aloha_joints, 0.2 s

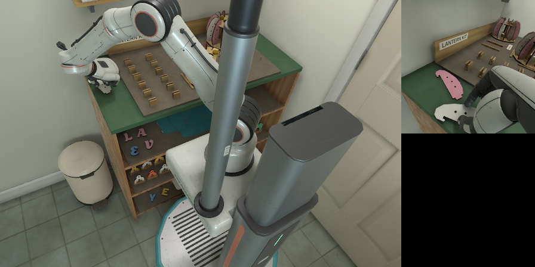R joints -36 40 92 -71 65 137, 690 253 889, 39 12 -91, 25 -97 -2, 9, tips 22 47 176, 22 91 178, 10 63 93, -15 60 82, -31 59 75. Torso joints 530. Base. Camera -352 417 1699, 54 -38 -75, -51 -86 7
[-0.626, 0.693, 1.606, -1.239, 1.142, 2.384, 0.07, 0.022, 0.047, 0.176, 0.022, 0.091, 0.178, 0.010, 0.063, 0.093, -0.015, 0.060, 0.082, -0.031, 0.059, 0.075, 0.530, 0.000, 0.000, 0.000]

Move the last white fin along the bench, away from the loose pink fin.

[-0.623, 0.661, 1.639, -1.239, 1.140, 2.383, 0.00, 0.022, 0.051, 0.175, 0.023, 0.087, 0.176, 0.010, 0.063, 0.093, -0.014, 0.059, 0.082, -0.030, 0.058, 0.076, 0.530, 0.000, 0.000, 0.000]
